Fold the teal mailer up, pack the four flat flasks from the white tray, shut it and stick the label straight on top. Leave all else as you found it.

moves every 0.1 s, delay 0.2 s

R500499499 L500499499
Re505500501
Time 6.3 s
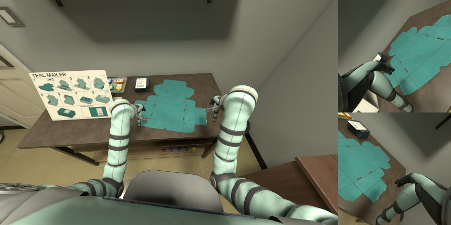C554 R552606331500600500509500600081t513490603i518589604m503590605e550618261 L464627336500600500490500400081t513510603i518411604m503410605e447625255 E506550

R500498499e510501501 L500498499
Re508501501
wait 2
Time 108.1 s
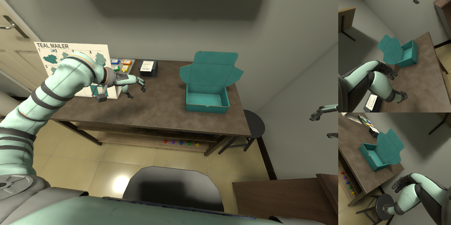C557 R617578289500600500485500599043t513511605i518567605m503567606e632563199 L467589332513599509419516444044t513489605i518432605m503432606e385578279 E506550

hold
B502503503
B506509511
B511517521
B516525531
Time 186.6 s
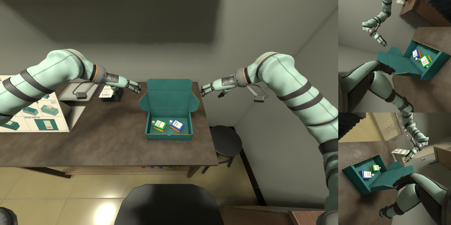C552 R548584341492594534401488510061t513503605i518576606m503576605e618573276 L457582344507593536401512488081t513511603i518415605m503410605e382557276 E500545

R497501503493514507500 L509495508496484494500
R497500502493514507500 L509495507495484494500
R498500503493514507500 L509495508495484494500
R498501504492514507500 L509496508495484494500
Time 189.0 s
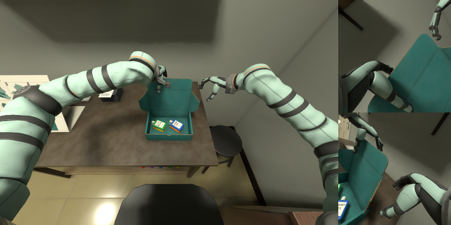C552 R542589349462592504464481591061t513503605i518576606m503576605e617576275 L494582357507596525475526407081t513511603i518415605m503410605e414556302 E500545

L504505496517500495500
L501502495517500495500
L500501494517500495500
L501501493517500495500e496518492
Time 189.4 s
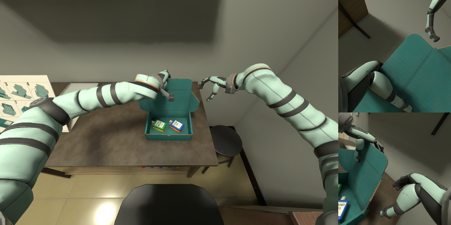C552 R542589349462592504464481591061t513503605i518576606m503576605e617576275 L498586358513588546477548416081t513511603i518415605m503410605e414566300 E500545

L501501492517500496500
L500502492517500496500
L501503492517500495500t500498501
L501505492517500495500t500497501
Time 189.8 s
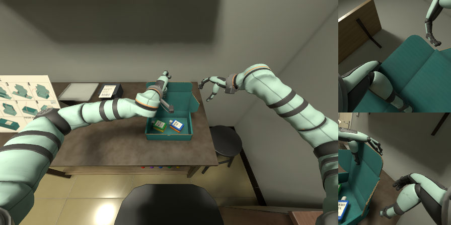C552 R542589349462592504464481591061t513503605i518576606m503576605e617576276 L499585356518572567480569431081t513513602i518415605m503410605e412574297 E500545

L500507493518500495500e500519490
Re498503501 L500511494518500494500t501495502e501519490
L500515495518500494500t501498501e503521489
L500520496516500495500e504521489
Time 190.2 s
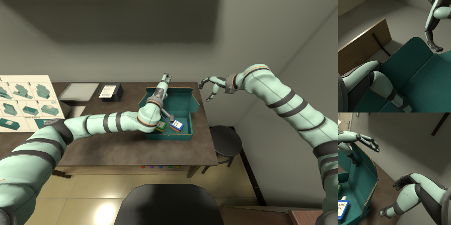C552 R542589349462592504464481591061t513503605i518576606m503576605e617576277 L499585353522552582486585450081t512511603i518415605m503410605e412582294 E500545

L499525496512500496500t500501500e505519490
L499528499505500499500t500501500
L499526503498500501500
L499516503
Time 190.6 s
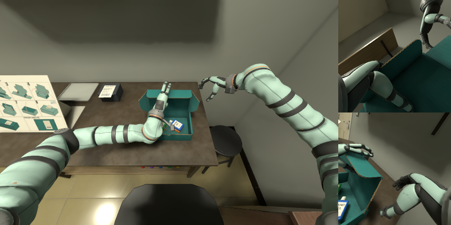C552 R542589349462592504464481591061t513503605i518576606m503576605e617577276 L500595351525535591491594467081t513510603i518415605m503410605e414592288 E500545

L499505502498500500500
L498487501495500501500
L497471501491500502500i500505502e493482509
L495468501488500504500e491476511
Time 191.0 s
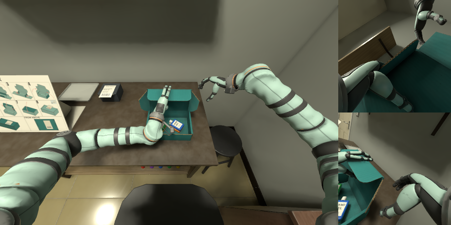C552 R542589349462592504464481591061t513503605i518576606m503576605e617577276 L500597352525538589490593463081t513510603i518408603m503410605e414593288 E500545

L492474501484500505500i500498499e491476510
L489479502483500505500e490475509
L487483502483501505500e488473508
L479486500483503505500e479468502
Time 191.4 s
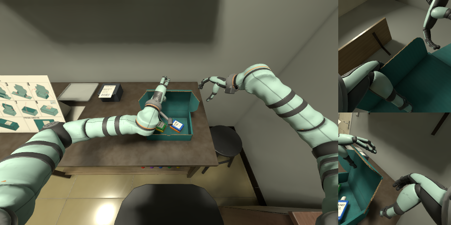C552 R542589349462592504464481591061t513503605i518576606m503576605e617577276 L496586352521560577484580442081t513510603i518414605m503410605e409581292 E500545

L469489498483505506500i500496499e468462495
L461491496483506506500e462457487
L457493494484507506500e460454480
L456493494484508506500
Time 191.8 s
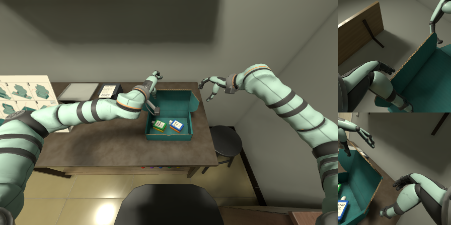C552 R542589349462592504464481591061t513503605i518576606m503576605e617577275 L484582351520579557473561425081t513510603i518413605m503410605e396565289 E500545

L459493494485507505500
L475494496491504503500
L492498499
L500499500
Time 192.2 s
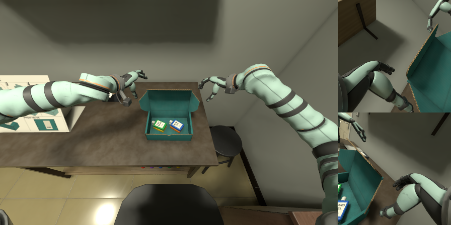C552 R542589349462592504464481591061t513503605i518576606m503576605e617577276 L469580348519590540462544419081t513510603i518412604m503410605e385550281 E500545

hold
L500499499
hold
L496499499496501498500t500491501i500506501m500506500
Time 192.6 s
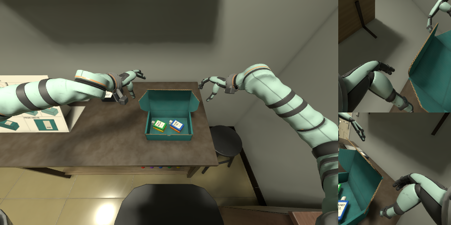C552 R542589349462592504464481591061t513503605i518576606m503576605e617577276 L468580348518590539461543418081t513510603i518412604m503410605e383548279 E500545

L491500501489502495500i500511501m500512500
L488501503485502493500i500511500m500512500
L487500504484502492500t500495500m500505500
R498502499499501501500 L487504504484502491500t500496500i500500499m500503500
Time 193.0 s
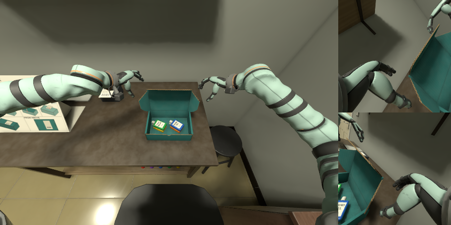C552 R542589349462592504464481591061t513503605i518576606m503576605e617577276 L465581349525594525462533414067t513502604i518423606m503421605e382545277 E500545

R494507500499502503500 L489510503484502491500t500496500i500501500m500502500
R491511501499502505500 L497521502488501491500t500490500i500505500m500505500
R490512501499502506500 L510533500494498489500t500499500i500501500m500501500
R493509500499502505500 L514531499498497491500i500498500
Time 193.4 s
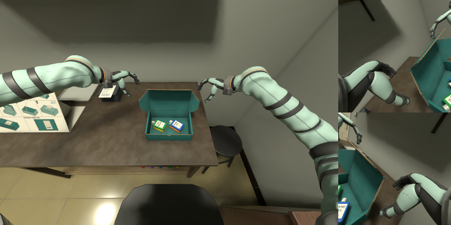C552 R540592349458591504466481592061t513503605i518576606m503576605e615580276 L461586350538592503463519409058t513496605i518426605m503425605e382544277 E500545

L508514498500498496500i500497500
R500499499
hold
hold
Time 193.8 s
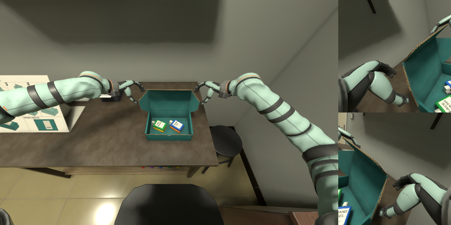C552 R538595349454589503469480593061t513503605i518576606m503576605e614583275 L465595350546589503468520407060t513497604i518424605m503425605e383551278 E500545

L500499499
R498499499 L502499499
R489499499500498500500 L511499499500502500500
R479498499500496501500 L521499499500504499500
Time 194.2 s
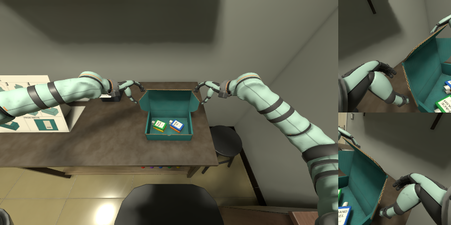C552 R537595350454589503469480593061t513503605i518576606m503576605e614583275 L465595350546589503468520407060t513497604i518424605m503425605e383551278 E500545

R475499499500496501500 L525499499500505499500
R476499498501495501500t500501499 L525499498500506499500t500499500
R482500494502490501500 L519500494501510499500
R488501490503485501500 L513502489503514499500
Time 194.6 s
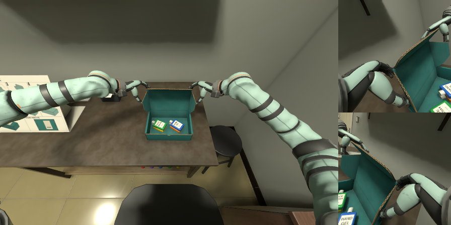C552 R527595349453588501463480591062t512502605i518576606m503576605e609584280 L475595350547588499461520410062t512498604i518424605m503425605e388553284 E500545

R492502487504484501500 L508502487504516499500t501498500
R495503486504483501500t501502500e497507497 L505503486505517499500e501505500
R495504485505483501500 L504504485505517500500e500510499
R496506483506484500500 L504506483506516500500t501498501
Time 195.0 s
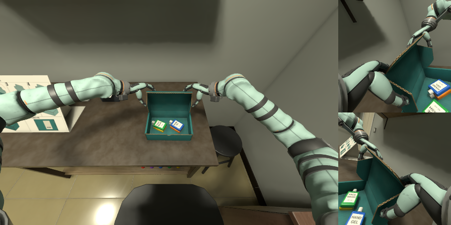C552 R524596345453588495445475580061t512502604i518576606m503576605e608585280 L479596345547588493444524421061t512498604i518424605m503425605e388554284 E500545

R497511479508485498500t501502501i500499500 L503511479508515501500
R497516476510487496500 L502516475510513503500
R498521475510489495500 L502521474511511505500
R499523477509490493500i500497500 L501523477510510506500t501499500i500502500
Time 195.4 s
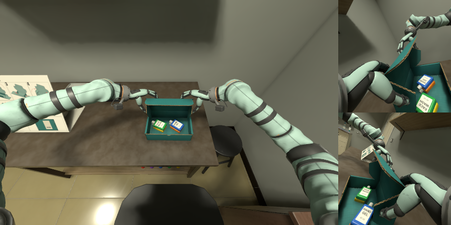C552 R522601336457590494426468559063t513502604i517578605m503576605e608590275 L481602336543590493425532442062t513498605i517423605m503425605e387561281 E500545

R499518484506489491500t501503500 L501518485506511509500t500495500i500505500m500502500
R499512492503487489500t501504500m500499499 L501511492503513511500t501494500i500506500
R499508497500487488500t501508501i500496501m500498500 L501507496501513512500t500493500m500503500
R499505498499487488500t500507500i500495501m500498500 L501505497499513512500t500493500i500506501m500504500
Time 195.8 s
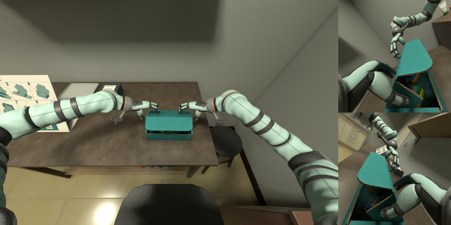C552 R522609329467594498415471544061t513503605i517576605m503576605e609593273 L481609330533594497414528457059t513496605i517424605m503425605e386564281 E500545

R498504497499488487500m500497500 L502504497499512513500i500506501m500504500
R498505496498489486500t500501500i500497500m500498500 L502504497499511514500t500497500
R498505495498491485500m500498500 L502505496499509515500m500502500
R498505496499493485500t500497500i501500500m500502500 L502505496499507515500t500503500i501497500m500495500
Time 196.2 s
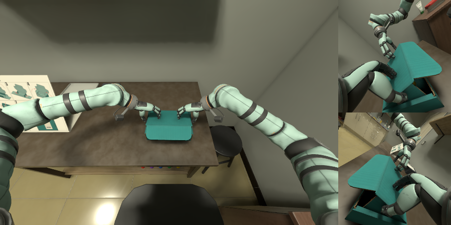C552 R522613328490599492403492525053t513508605i517574606m503573605e605585282 L481613328510599491403508477048t513490605i517429606m503430605e393561288 E500545

R499502497499495491500t500495500i501502500m500503500 L501502497499504510500t500504500i501497499m500497500
R500497499m500503500 L500498499t500507500i501494499m500495500
R501487502i501502499 L499487502i500494499m500497500
R502475506 L498475506i500497500
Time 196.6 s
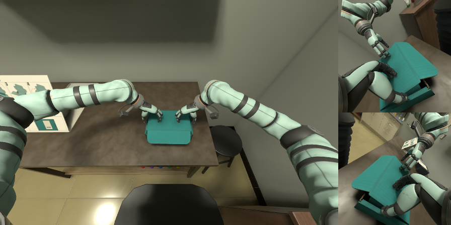C552 R522614327504599490402506517057t513505605i517575606m503575605e602581287 L480615327495599490402494483053t513493605i518428605m503427605e398558292 E500545

R505470510i500501500 L496469510
R508469513 L493468513
R510468517e497483509 L491468517
R511470518i500499500 L490471518
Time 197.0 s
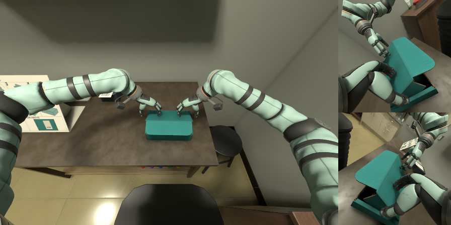C552 R524603332504599490402506517060t513503605i518577605m503575605e603573291 L478603332495599490402494483061t513497605i518424605m503424605e398551293 E500545

R507481511 L493481511
hold
hold
hold
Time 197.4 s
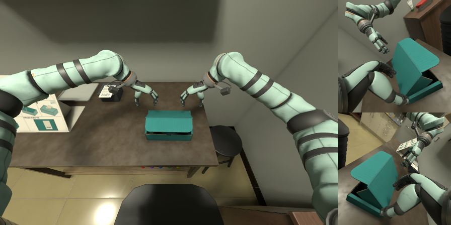C552 R527595337504599490402506517060t513503605i518576605m503575605e602568293 L476595337496599490402494483061t513497605i518424605m503424605e398548293 E500545

hold
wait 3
R487505510498499501500 L505496493501494498500t500504500i500497500m500496500e496496497
R474510523495498502500 L510494487503487495500e491493493
R469512527495497502500 L510494485503485494500
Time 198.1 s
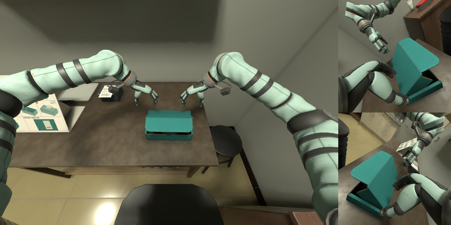C552 R527595338504599490402505517060t513503605i518576605m503575605e599569295 L476595337496599490402494482061t513497605i518424605m503424605e397547293 E500545

R468512527495496503500 L510493485503485494500
R469513527495497503500 L511493484503485494500
R472515525496497503500 L512493484503485494500
R476519519497498502500 L513493484503485494500
